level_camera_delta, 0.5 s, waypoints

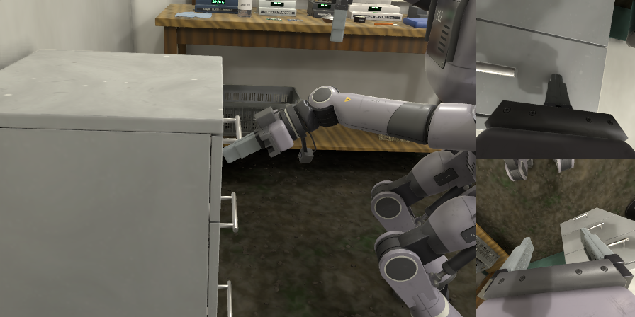R 256 159 1087, 0 100 0, -22 0 -98, 94. L 1 352 757, -86 51 -3, 4 1 -100, 0. Camera 407, 2 43 90, 100 -5 0

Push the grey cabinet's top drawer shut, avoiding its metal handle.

R499501500500500500500 L533496501500500501500
